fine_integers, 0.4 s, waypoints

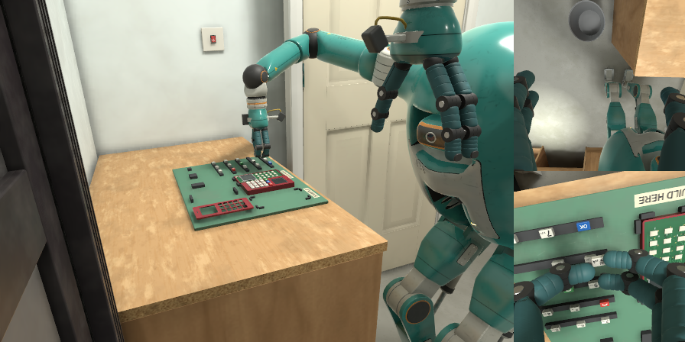R 436 -381 46, 1 6 -100, 8 99 6, 5, tips 0 -13 129, 12 12 131, -12 6 129. L 413 217 242, 0 0 -100, 0 -100 0, 126, tips 0 75 145, 12 -74 147, -12 -74 147. Base. Camera 735 570 354, -27 -90 -33, -95 31 -5
43580,-38108,4602,1325,31299,911,475,0,-1299,12925,1152,1187,13141,-1151,585,12897,41345,21667,24234,31410,7,-4,12610,0,7514,14544,1151,-7405,14655,-1152,-7406,14654,0,0,0

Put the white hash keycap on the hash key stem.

42776,-31840,3704,1277,31296,956,0,0,-992,12735,1151,739,12883,-1151,560,12880,41360,21685,24253,31403,7,6,12610,0,7514,14544,1152,-7405,14655,-1152,-7406,14654,0,0,0
